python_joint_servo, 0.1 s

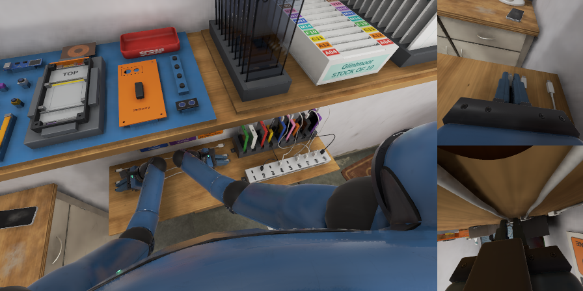R joints -31 24 48 -47 -104 -57, 483 -159 18, 0 -83 -55, 100 0 0, 15. L joints -12 13 62 -58 -93 -71, 483 323 18, 0 87 -50, 100 0 0, 11. Torso joints 819. Base. Camera 95 -18 839, 50 -14 -86, -27 -96 0
right.servo_j([-0.541, 0.416, 0.839, -0.825, -1.808, -0.992])
right.gripper.move(0.015)
left.servo_j([-0.209, 0.221, 1.089, -1.013, -1.618, -1.240])
left.gripper.move(0.011)
torso.move(0.819)
base.move(0.000, 0.000, 0.000)

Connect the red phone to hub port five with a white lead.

right.servo_j([-0.545, 0.379, 0.933, -0.838, -1.843, -1.037])
right.gripper.move(0.000)
left.servo_j([-0.217, 0.199, 1.160, -1.006, -1.648, -1.278])
left.gripper.move(0.000)
